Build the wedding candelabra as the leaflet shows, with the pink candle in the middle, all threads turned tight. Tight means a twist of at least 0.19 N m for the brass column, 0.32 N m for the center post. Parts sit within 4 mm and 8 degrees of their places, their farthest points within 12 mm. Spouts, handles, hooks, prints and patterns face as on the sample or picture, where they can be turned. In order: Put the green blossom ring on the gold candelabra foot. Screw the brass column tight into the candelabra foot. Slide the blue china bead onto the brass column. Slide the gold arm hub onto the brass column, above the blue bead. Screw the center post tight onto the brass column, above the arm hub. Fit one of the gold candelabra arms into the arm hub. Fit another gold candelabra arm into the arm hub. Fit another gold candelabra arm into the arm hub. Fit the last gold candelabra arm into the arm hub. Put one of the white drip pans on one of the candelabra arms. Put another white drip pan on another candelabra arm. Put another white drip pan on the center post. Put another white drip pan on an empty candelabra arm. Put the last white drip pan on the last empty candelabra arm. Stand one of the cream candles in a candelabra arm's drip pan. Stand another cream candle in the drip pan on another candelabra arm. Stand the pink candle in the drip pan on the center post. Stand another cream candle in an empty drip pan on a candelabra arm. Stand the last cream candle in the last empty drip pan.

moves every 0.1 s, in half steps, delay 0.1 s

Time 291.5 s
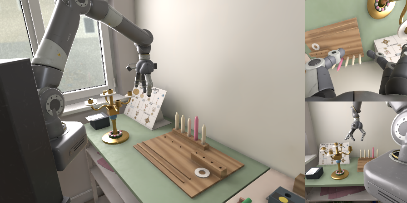C519 R487580523500600498470502595064t500455672i530623658m500542674r470624657e426472459

R558548426500488500500r500502498
R555552429499486498500
R554554430499488498500
R554556430500488500500
R554556430500488500500
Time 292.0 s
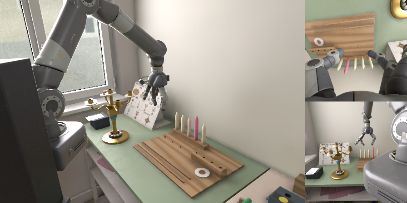C519 R503594504500600498458502591066t500454672i530624657m500544674r470623659e435472455

R554556430502488499500
R554556430502488499500
R554556430500488500500
R555556432499486498500
R555556432500486497500
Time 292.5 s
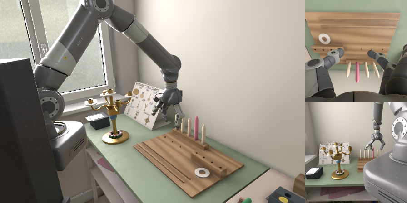C519 R518610484500600498448502585066t500454672i530624657m500544674r470623659e448478452

R554554430502488499500
R555554429500488500500
R555556429500488500500
R554556430502488499500e554536477
R552556432502488499500
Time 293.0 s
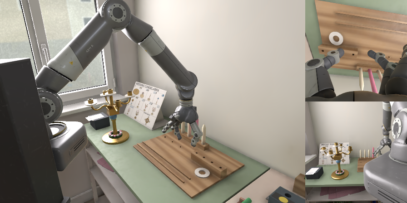C519 R533626465500600498437502578066t500454672i530624657m500544674r470623659e464486447

R550558433502488499500
R546560440502488499500
R541556449500490497500
R527546467
R514534483500498500500
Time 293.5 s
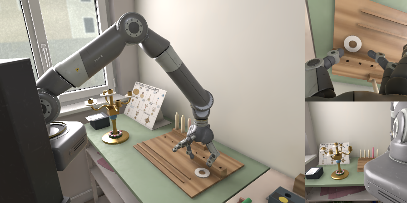C519 R546642449501600499430501571066t500454672i530624657m500544674r470623659e478498439

R505518493
hold
hold
hold
R500512500
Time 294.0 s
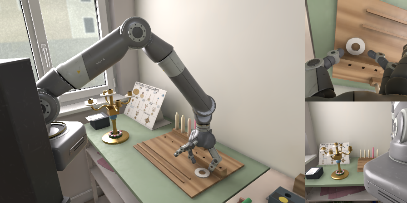C519 R547645447501600499429501571066t500454672i530624657m500544674r470623659e481502438

R500528500
R498532501
R498530501
R500526500
R500520500
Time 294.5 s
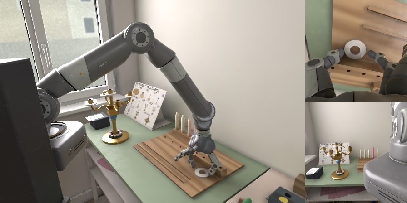C519 R547652448501600499429501571066t500454672i530624657m500544674r470623659e484506438

R499510498
hold
Rm500501501
R500506500499500498500
hold
Rm500501502
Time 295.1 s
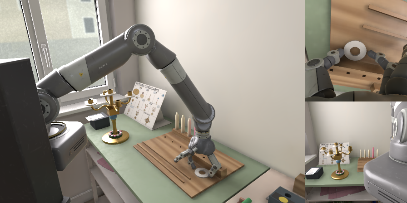C519 R547654448501600499429501571066t500454672i530624657m500543673r470623659e485508438

Rt500503496m500496494r500502498
R502510499t500505492m500495493
R502510499t500505492m500496493
R497510500t500511498i500497503m500487498r500501499
R499508498t500519496i500494505m500474493r500497502
Rt500514498i500493506m500479495r500493506
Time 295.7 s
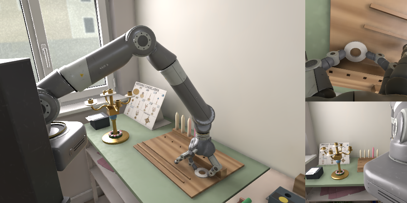C519 R547655447502600499429502571051t500461665i530623658m500535667r470621660e485509438

R497508500t500507498i500492506m500487496
Rt500508498i500492506
R497508500t500510497i500492506m500486495
R497504500t500512497i500493505
R497502500t500513494i500495503m500484492
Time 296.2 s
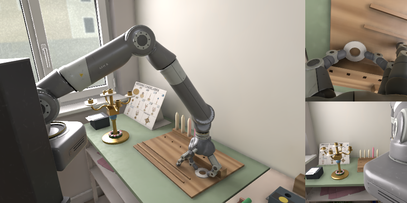C519 R547655448502600499429502571048t500461665i530611667m500532666r470615666e485509439

Rt500514494i500496502m500483492
hold
R500498500t500514493i500497502m500481491r500499500
Rt500515493i500497502m500480490r500499501
Ri500497502m500479490r500499501
R499498498t500516493i500497502m500478490r500496503
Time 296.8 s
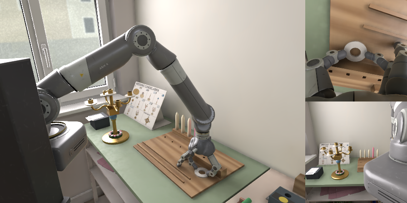C519 R547655448501600499429502571048t500462664i530607670m500534665r470613666e485508438

Ri500497502m500477490r500499501
R500498500
R500496500t500517492i500496502m500475489r500502499
hold
Rt500519492i500497502m500474488
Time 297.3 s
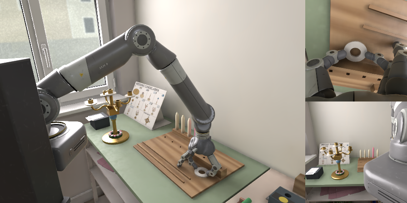C519 R547654448501600499429502571049t500462664i530604672m500534665r470612668e485508438

Ri500498501m500473488r500499500
Rt500520491i500497501m500472487r500498501
Ri500497501m500471487r500496502
R500492500t500521490i500497501m500471486r500494504
R498476501500498500500i500497502m500470486r500493504
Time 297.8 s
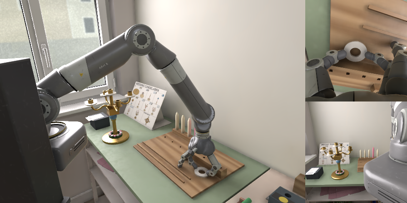C519 R546654448501600499429502571049t500462664i530600673m500534665r470608669e485508438

R487454509500494500500
R469436522500490500500t500523490i500498501m500468485r500496502
R453428535500486500500t500523489i500498501m500468484r500496502e449434515
R441428542500482500500t500523488i500498501m500467483r500495502
R437430543500480500500
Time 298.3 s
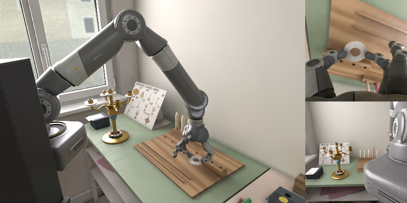C519 R539639453502600500423502564048t500462664i530597675m500534665r470600674e477496439

R437432543500480500500i500498501r500496502
R436434545498480501500
R434434546498480501500
R434434546500480503500
R434434546501480502500
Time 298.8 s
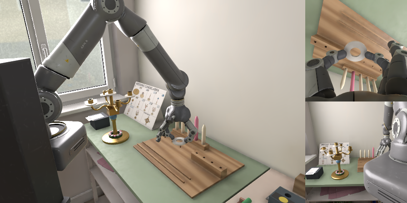C519 R521620465503600500412503548048t500462664i530595676m500534665r470596676e459479440

R436434545500480500500
R435434548498480501500
R433436547498480501500
R433440547501478502500
R430446550501478502500
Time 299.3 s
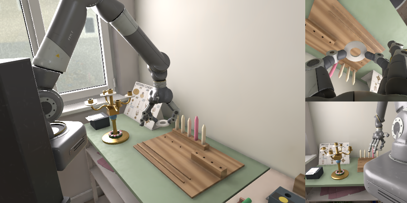C519 R503602478503600501405503530048t500462664i530595676m500534665r470595676e442467437

R427452553498478501500
R425456554498476501500
R422460554501474502500
R421464555501476502500
R421468555500476500500
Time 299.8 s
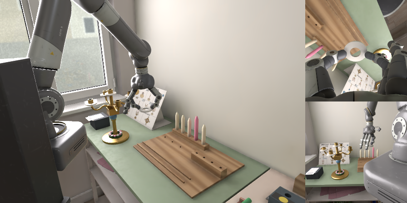C519 R482589493503600502400503507048t500462664i530595676m500534665r470595676e428461433

R420472558500474500500
R418474558501474502500
R419472556501474502500
R420474558501474502500
R422482556501476502500
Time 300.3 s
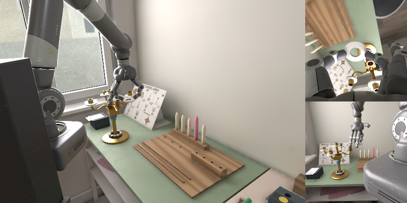C519 R459581508503600503402503482048t500462664i530595676m500534665r470595676e420459432

R427494553501478502500
R443506538500482500500
R472520519500490500500
R492520507
R500512500
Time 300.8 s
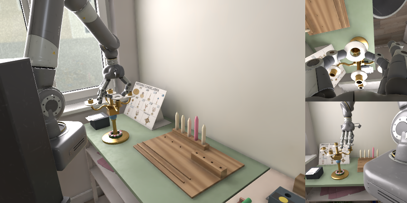C519 R445582518502600503406503467048t500462664i530595676m500534665r470595676e418460437

R500504500501500502500
hold
hold
R502508499500500503500
R501516502
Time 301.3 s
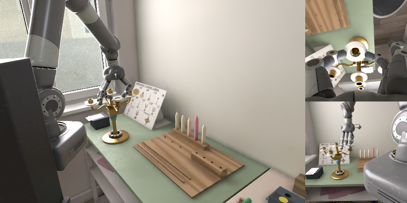C519 R445584519501600503406502467048t500462664i530595676m500534665r470595676e419460437

R501518502
R500514500
R499508498
hold
hold
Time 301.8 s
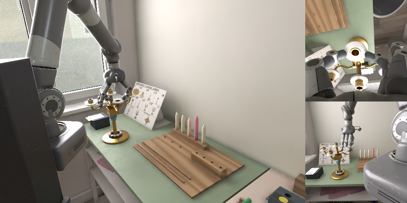C519 R445587519500600503406501467048t500462664i530595676m500534665r470595676e420461439

hold
R500512500
R500526500m500468484r500499500
R501528502
R500520500t500518492m500475489
Rt500506498m500491497r500501500
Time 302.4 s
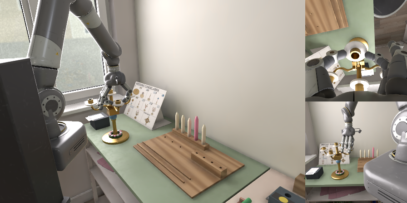C519 R445592519500600503406501467048t500462664i530595676m500534665r470594676e421462442

R500502500t500499501m500500501
Rt500498504m500502504
Rt500497506m500504507
Rt500495507m500505508
Rt500488510i500514492m500513510r500514492
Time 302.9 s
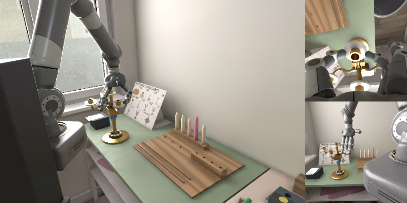C519 R445593519500600503406501467053t500460667i530595676m500536669r470595676e422462442

Rt500487508i500517491m500515509r500517490
Rt500492504i500519488m500510504r500516490
Rt500498500i500516489m500502500r500515489
Ri500512490r500512491
Ri500508494m500499499r500509493
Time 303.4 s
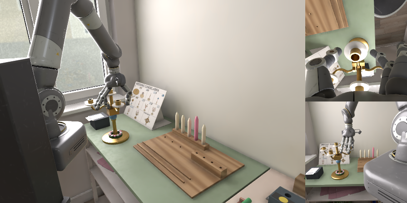C519 R445593519500600503406501467082t500446677i530616664m500552679r470615665e422463442

Rr500505496
Ri500505496
hold
Ri500502498r500501499
hold
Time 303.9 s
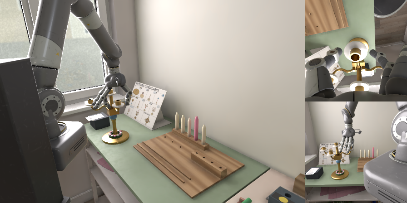C519 R445593519500600503406501467080t500447676i530624658m500550679r470624658e422463442

hold
R500486500
R500472500
R499458498
R500450500
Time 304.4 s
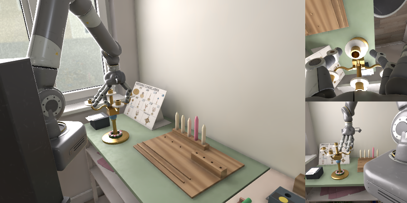C519 R445589519500600503406501467080t500447676i530624657m500550679r470624657e421462441

R500458500
R500474500498500501500
R501488502
hold
hold
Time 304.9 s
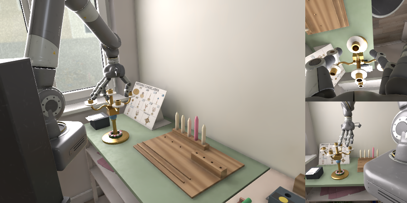C519 R445581519500600503406501467080t500447676i530624657m500550678r470625657e419460437

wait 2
Rt500494502m500506501
Rt500481504m500519503
Rt500468502m500530501
Rt500471499m500531498
Rt500478496m500521497
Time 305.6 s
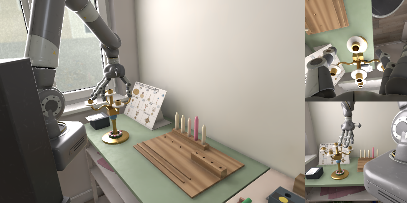C519 R445581519500600503406501467128t500424680i530624657m500575681r470625657e419460437

Rt500489497
Rt500493498
hold
R503496500t500502499m500496500
R511484504500502500500t500512500m500488500
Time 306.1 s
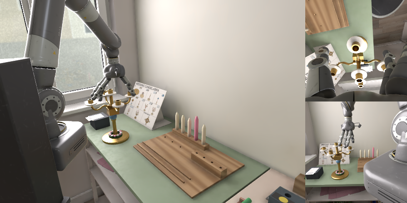C519 R445581519500600503406501467152t500408676i530624657m500590678r470625657e419460437

R529474509500506500500
R558476519500510500500t500510499m500490499
R586486529500514500500t500508499m500490499
R599502536498516501500t500507500m500489500
R601514535497516500500t500506500m500488500
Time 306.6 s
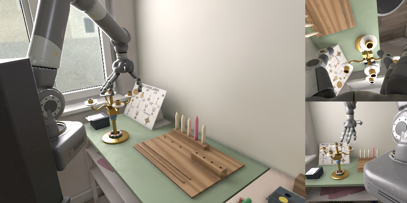C519 R460576524500600503403500475125t500423676i530624657m500572678r470625657e423462440

R600524533499516498500t500507500m500488500
R595530531502516499500t500507499m500488500
R595538531502516499500t500508499m500488500
R591542532500514497500t500508500m500488500e546552553
R591544532500514497500t500509500m500488500
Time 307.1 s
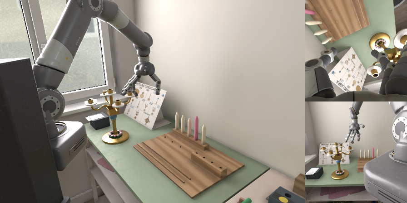C519 R487584533500600501400500491096t500434676i530624657m500553678r470625657e438473454

R588544532502514499500t500509500m500488500
R591546530502516499500t500510500m500488500
R593548531500516497500t500510500m500488500
R591548532499514498500t500510500m500490500
R588550532500514500500t500511500m500495500
